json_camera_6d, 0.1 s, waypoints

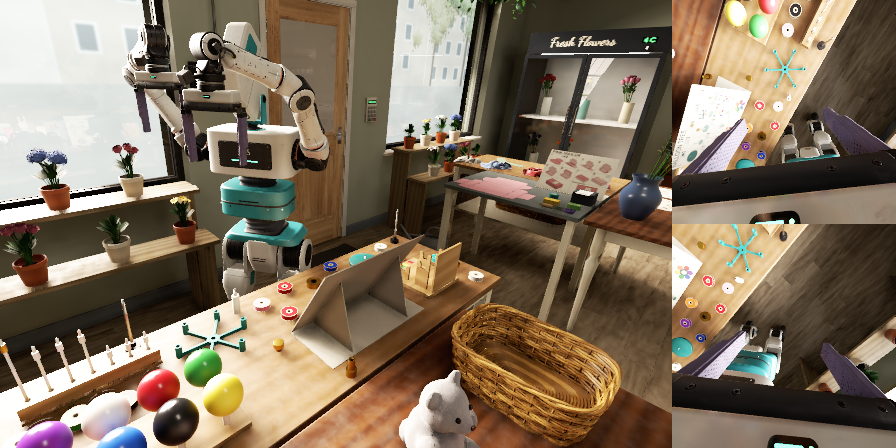R -527 -293 1128, -3 92 38, -98 -11 19, 128. L -303 -167 931, -3 92 38, -98 -11 18, 128. Base. Camera 733, 3 -92 -38
{"right": {"position": [-0.527, -0.293, 1.128], "rotation": [-0.213, 0.367, -0.905, -0.976, -0.110, 0.185], "gripper": 0.128}, "left": {"position": [-0.303, -0.167, 0.931], "rotation": [-0.213, 0.367, -0.906, -0.977, -0.111, 0.184], "gripper": 0.128}, "base": [0.000, 0.000, 0.000]}

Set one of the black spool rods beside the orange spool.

{"right": {"position": [-0.526, -0.293, 1.129], "rotation": [-0.214, 0.368, -0.905, -0.976, -0.111, 0.185], "gripper": 0.128}, "left": {"position": [-0.302, -0.168, 0.931], "rotation": [-0.213, 0.367, -0.906, -0.977, -0.112, 0.184], "gripper": 0.128}, "base": [0.020, 0.002, 0.168]}
